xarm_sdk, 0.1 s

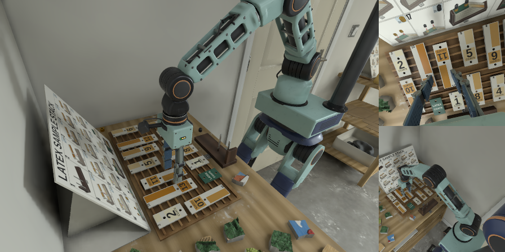R 597 41 56, 0 0 -100, -1 -100 0, 55. Base. Camera 832 460 533, -47 -69 -55, -85 52 7
arm.set_servo_cartesian([596.5, 41.3, 56.3, 179.8, -0.3, -0.6])
arm.set_gripper_position(337)
base.move(0.0, 0.0, 0.0)

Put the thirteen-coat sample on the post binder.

arm.set_servo_cartesian([586.7, 70.1, 57.3, 179.9, -0.2, -0.5])
arm.set_gripper_position(333)
base.move(0.0, 0.2, 0.0)
